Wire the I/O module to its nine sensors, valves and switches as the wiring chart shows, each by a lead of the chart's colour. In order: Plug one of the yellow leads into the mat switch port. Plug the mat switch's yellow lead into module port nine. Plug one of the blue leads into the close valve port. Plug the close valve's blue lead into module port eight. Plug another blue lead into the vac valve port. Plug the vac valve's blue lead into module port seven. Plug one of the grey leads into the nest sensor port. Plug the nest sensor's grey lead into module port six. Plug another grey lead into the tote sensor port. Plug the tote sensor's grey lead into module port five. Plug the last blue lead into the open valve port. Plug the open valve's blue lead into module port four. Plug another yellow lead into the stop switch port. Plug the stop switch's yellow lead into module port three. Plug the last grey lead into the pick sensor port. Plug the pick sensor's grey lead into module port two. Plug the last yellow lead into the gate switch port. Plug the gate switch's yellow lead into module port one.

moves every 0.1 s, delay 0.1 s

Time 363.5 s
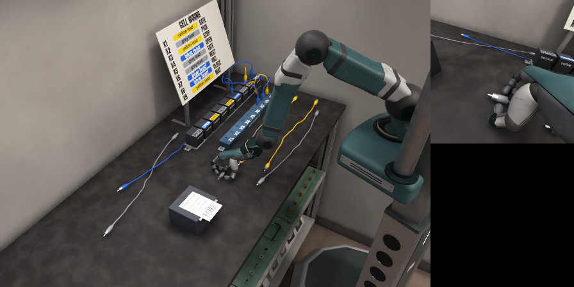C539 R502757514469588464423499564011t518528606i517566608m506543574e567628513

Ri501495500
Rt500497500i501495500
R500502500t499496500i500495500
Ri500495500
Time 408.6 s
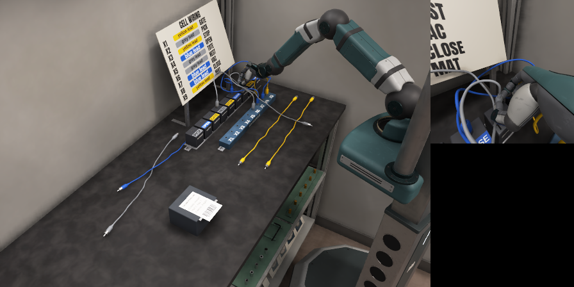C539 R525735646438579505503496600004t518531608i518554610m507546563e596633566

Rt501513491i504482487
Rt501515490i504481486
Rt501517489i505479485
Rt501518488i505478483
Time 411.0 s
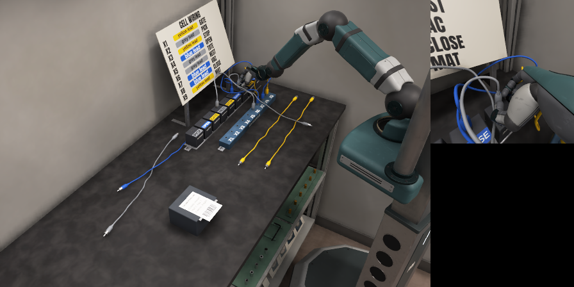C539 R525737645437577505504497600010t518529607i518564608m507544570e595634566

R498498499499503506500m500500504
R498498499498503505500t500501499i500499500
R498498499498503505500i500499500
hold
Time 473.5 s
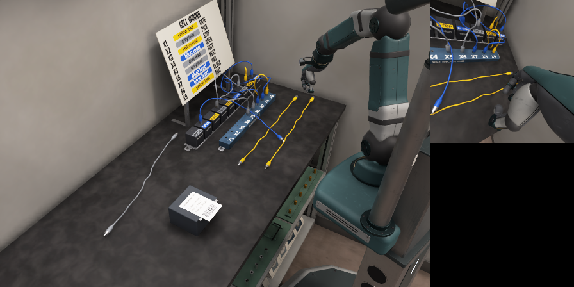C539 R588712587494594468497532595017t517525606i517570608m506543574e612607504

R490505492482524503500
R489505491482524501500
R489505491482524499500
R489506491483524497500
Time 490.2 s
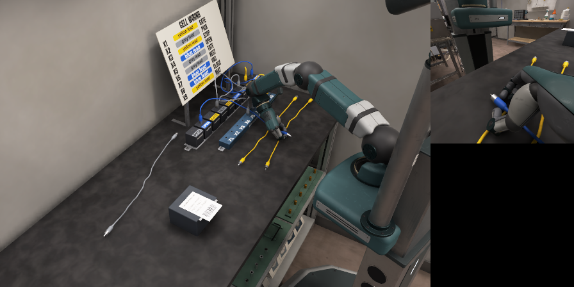C539 R571757573565575488481500402015t517518606i519553608m506543574e577669545

Ri501495499
Rt499508498i501495496m500500499
Rt500515496i502490492m500500497
R500501500t501521494i503486489
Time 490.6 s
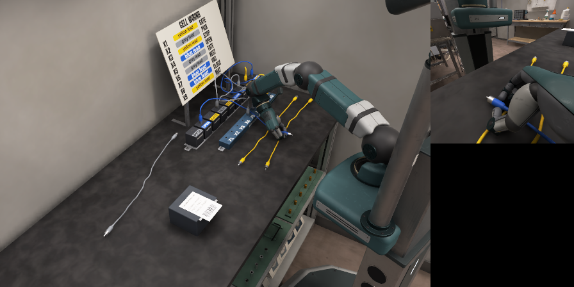C539 R571757573565575488481500402008t518523606i520548606m506544574e577670545

R500495499t500518494i503486489m500500497
R500487499t500517493i504482487m500500497
R500476500t501516491i505481484m500500497
R501470500t501515490m500500497
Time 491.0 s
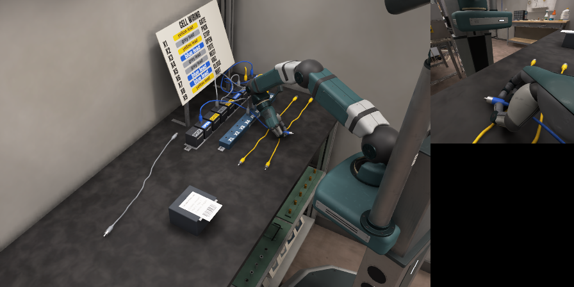C539 R571753573566574488481500402003t518530608i519552611m506544571e577667545

R500480500i505479482m500500497
R500493500
Rm500500497
hold
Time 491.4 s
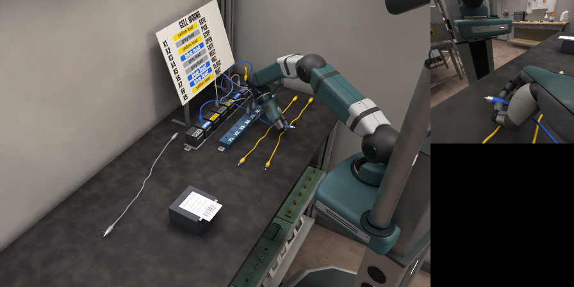C539 R571746573566574487481500402003t518531609i519553611m506544567e578662544

R500498500
R498489499m500500497
R495484499500499500500
R486500497500497500500
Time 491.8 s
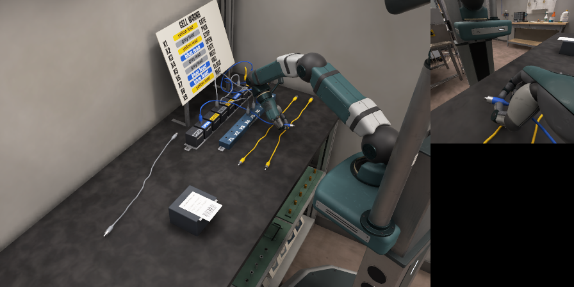C539 R570743573566574488482500402003t518531609i519553611m506544564e577661543

R479521496500495500500
R482528497500496500500
R491525498500498500500
R498521499
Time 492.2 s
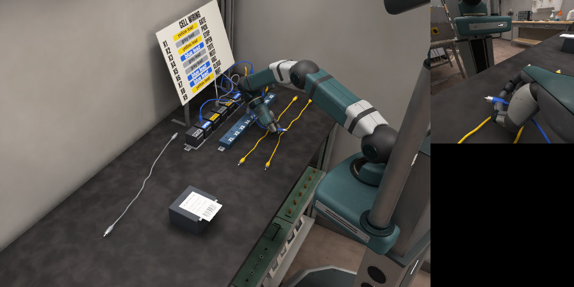C539 R563751572567574491487500401003t518531609i519553611m506544563e573666542

R500518500
R500511500
hold
hold
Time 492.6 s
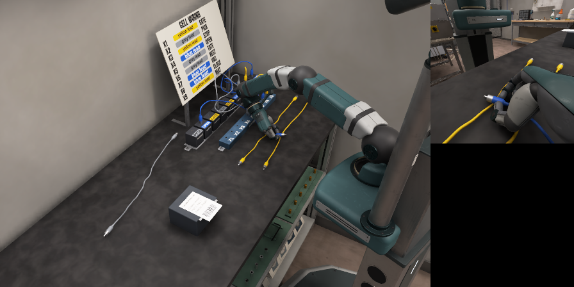C539 R563756572567574492487500401002t519531608i519553611m506544563e572672543

hold
hold
hold
Rt500511494i504483487m500501500
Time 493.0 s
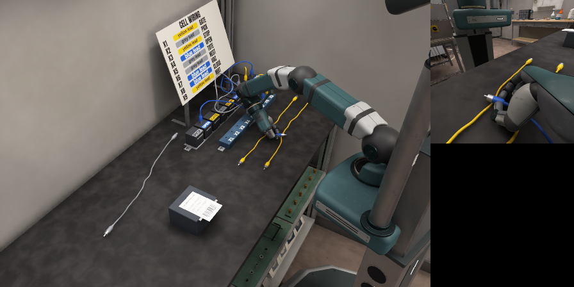C539 R563756572567574492487500401002t519531608i519553611m506544563e572672543

R501501500t500504498i501494496
R500493500t500499500i500501500m500499500
R498484501500499501500t500496501i500503501m500499500
R491480504500496504500t500494501i500504500
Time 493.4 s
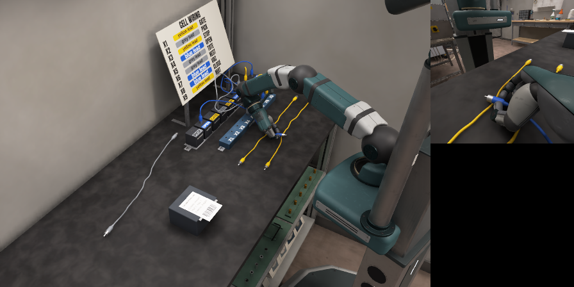C539 R562753572566575492488500401005t519530609i518555611m506544563e572670542

R485482507500494506500t498487499i498519498m500500505
R480486509500493507500t498491498i498516497m500500507
R480490508500493507500t499499498i499510497m500501507
R488495505500495505500t500505498m500500506
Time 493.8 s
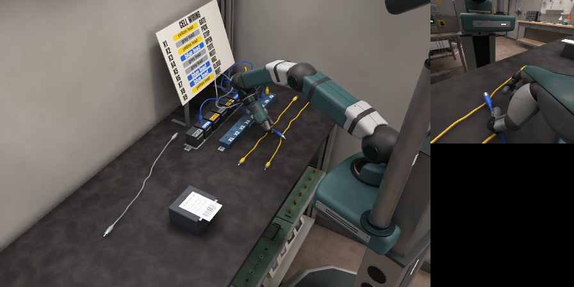C539 R555747576559581498498500400022t517520608i517570609m506544569e569669541

R496498501t500505499m500500505
hold
hold
R502499489501499500500
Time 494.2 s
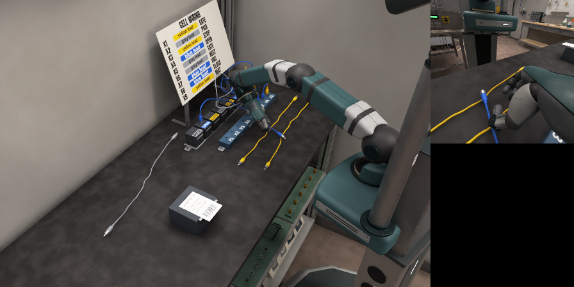C539 R553747576558582499500499400017t517524607i517570608m506544574e569668540

R505498478501498500500
R507497473500497500500
R507498476
R505499486500499500500
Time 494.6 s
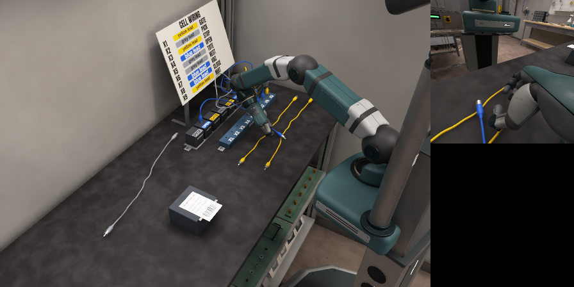C539 R556746566558582502503500400017t517524607i517570608m506544574e569656536

R503499495
hold
R501500501499500500500
hold
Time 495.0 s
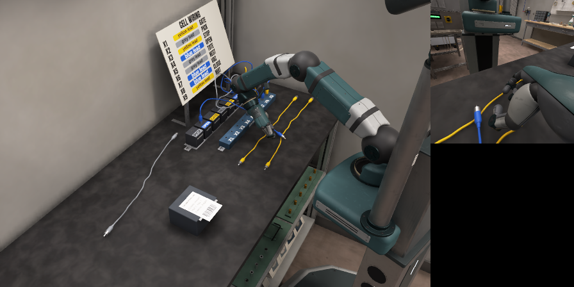C539 R556746565557582502503500400017t517524607i517570608m506544574e569655535

hold
R507505505500502500500t499494500i499507500
R515509510500504500500t499492500
R518511512500505500500t499493500
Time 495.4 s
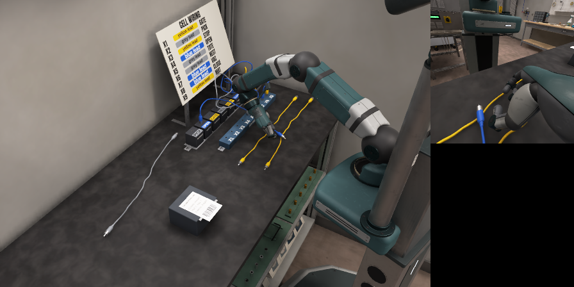C539 R559748567557582500500500400024t517520607i516575608m506544574e571656537

R517511511500505500500
R514513508500504500500
R511514506501503500500
R507514504501502500500
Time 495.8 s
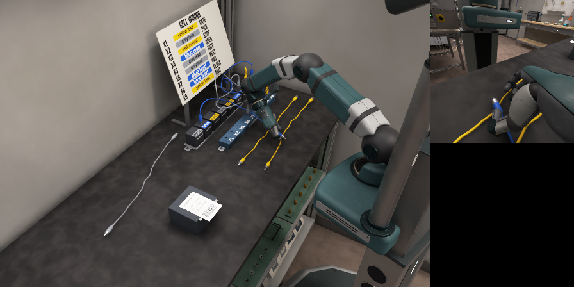C539 R566753570557582496494500400028t516517607i516577608m506544574e574660541

R504513503500501500500
R501509501
hold
hold
